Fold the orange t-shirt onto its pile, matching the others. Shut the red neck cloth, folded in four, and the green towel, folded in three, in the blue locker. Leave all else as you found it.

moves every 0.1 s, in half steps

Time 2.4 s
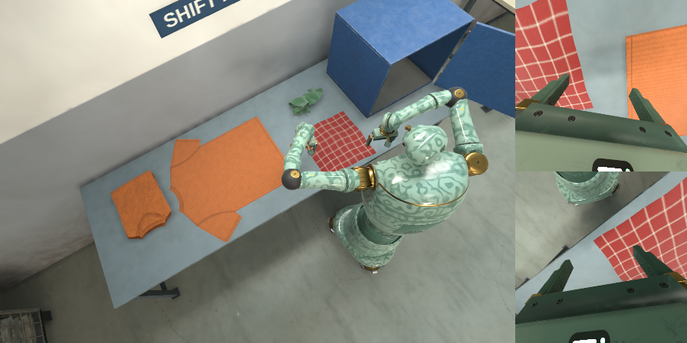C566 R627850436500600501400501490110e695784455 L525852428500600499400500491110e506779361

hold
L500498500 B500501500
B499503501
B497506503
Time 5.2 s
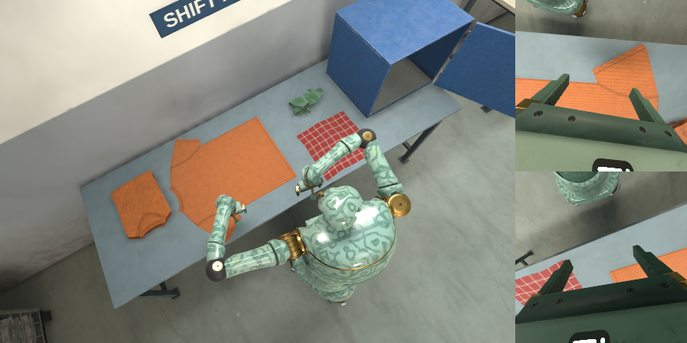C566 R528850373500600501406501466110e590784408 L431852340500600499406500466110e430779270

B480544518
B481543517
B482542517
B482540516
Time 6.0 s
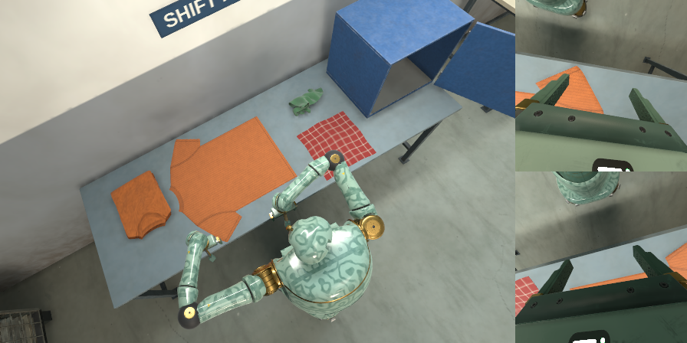C566 R493850340500600501410501456110e553784383 L400852298500600499410500457110e407779231

B487529511
B488527511
B489524510
B491521509
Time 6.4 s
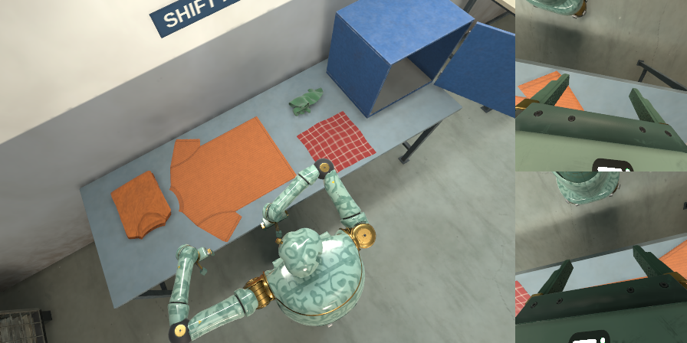C566 R483850330500600501411501454110e541784373 L392852286500600499411500455110e400779217

B492519508
B493515506
B495512504
B497509503
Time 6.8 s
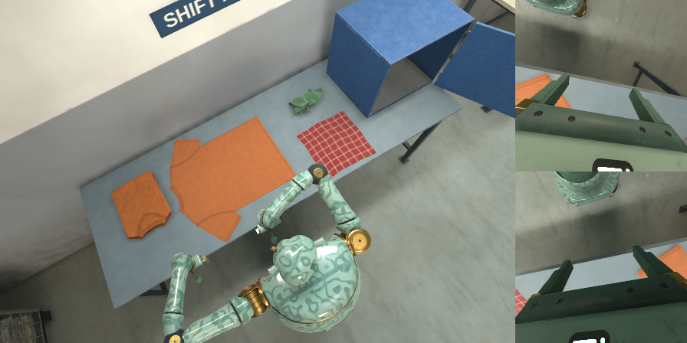C566 R477850323500600501412501452110e534784368 L387852277500600499412500453110e396779208

B498506502
hold
hold
hold
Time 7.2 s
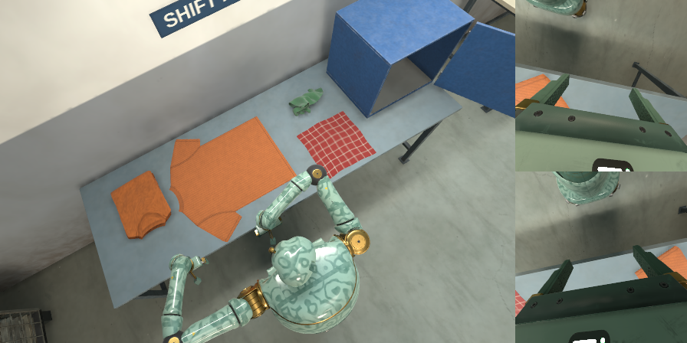C566 R476850322500600501412501452110e532784367 L386852276500600499412500453110e395779207

hold
hold
hold
hold
R506500511 L492494507502498501500
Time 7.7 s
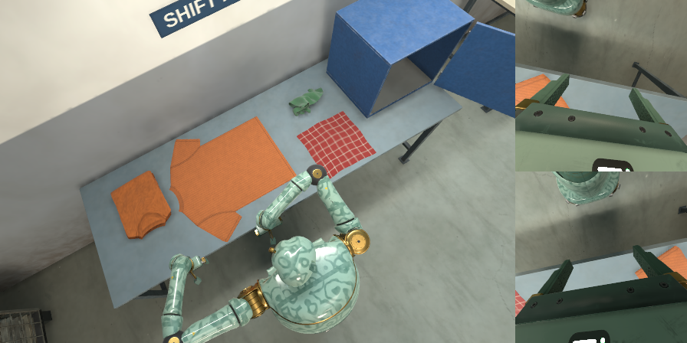C566 R476850323500600501412501452110e532784367 L386852276500600499412500453110e395779207

R512500527502500501493 L484486517505498504500
R522500549 L474476528508496506500
R529500566502500501493 L463468538512494508500
R534500579502500501500 L453462547514492508500
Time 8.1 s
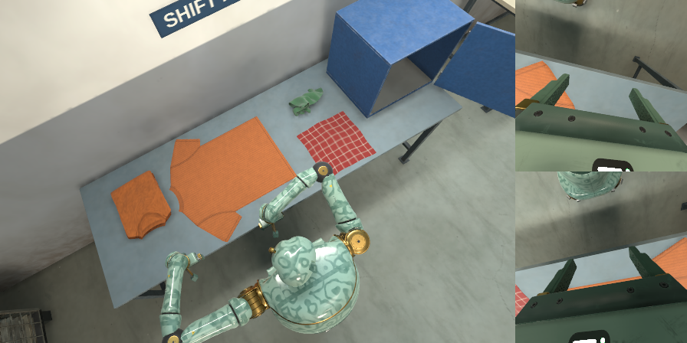C566 R480850332499600502412500452097e541785371 L380847282496600505414499450110e393781208

R536500585504500502494 L449460549515492511500e487508523
R536502585 L448458551515492511500e490496526
R536502585504500502494 L448458551515492511500
R537500587 L449458554515492511500
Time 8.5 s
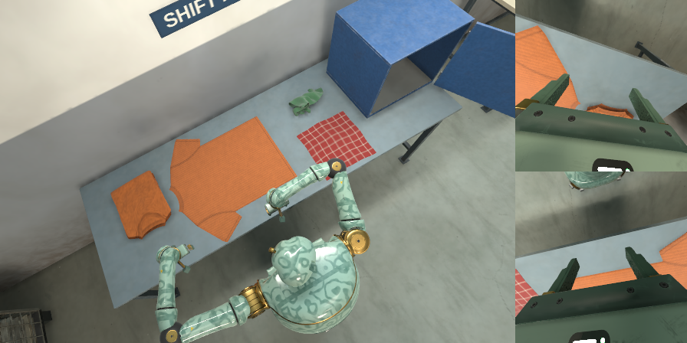C566 R487851348498600503412500452084e556788375 L370840291490599513417499445110e391779214

R537500587504500502494 L450456552517492512500
R537500587504500502500e563522507 L448456551517494512500
R536500586504500502494e551524503 L446458550517492512500
R535500588504500502500 L446458552517492512500
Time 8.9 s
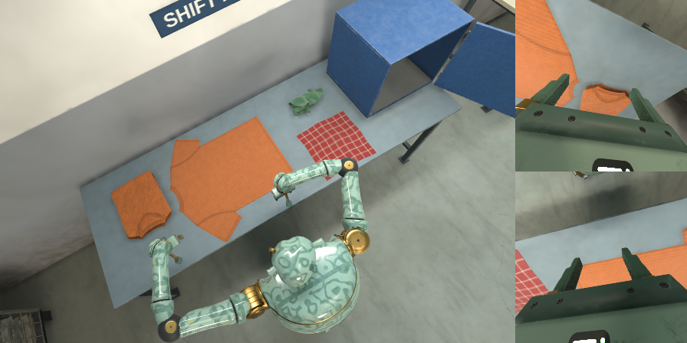C566 R496851370497600505412500452073e569792377 L357830303480595524421498439110e391773222

R536500586504500502494 L448456551517492512500
R537500587504500502500 L448454551517492512500
R536500585504500502495 L449456549515492511500
R534500581504500502500 L450460548515492511500
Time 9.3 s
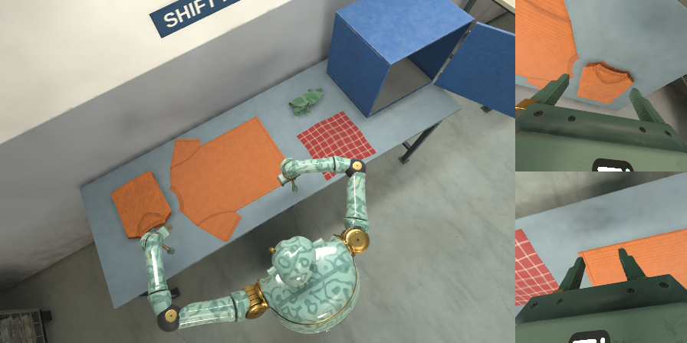C566 R503851386496600507413500452062e578796376 L347822313472591531424499435110e391769231

R531500573504500502500 L456462544513494510500
R524500555 L466470531511496509500
R517498536 L478478521508496506500
R508498517 L489488510
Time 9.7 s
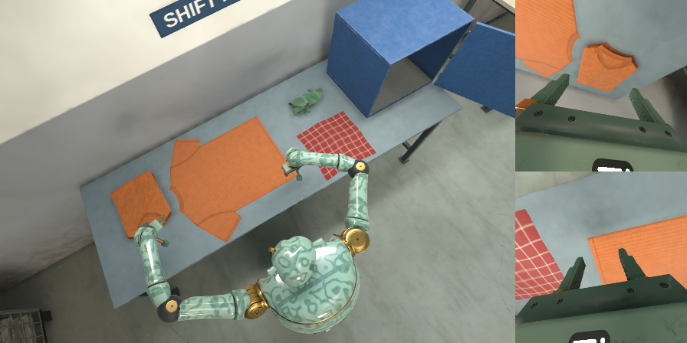C566 R509851401495600508413499451062e581798376 L338815321465586538427500432110e392767237

R502500505502500501497
R500500500502500501497
hold
hold
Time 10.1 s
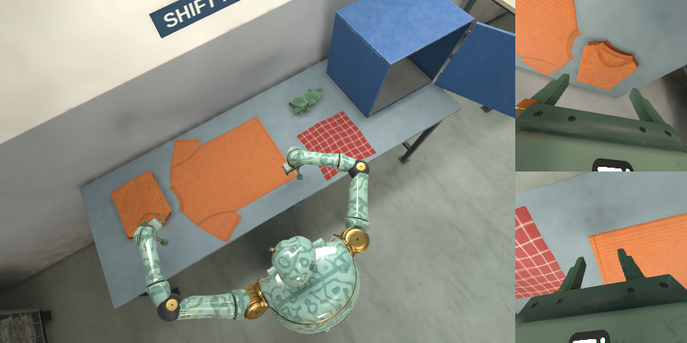C566 R509851402495599509413500451059e581798376 L338815322464585538427500431110e392767237

hold
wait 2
R501498498 L502498496
hold
R501498498
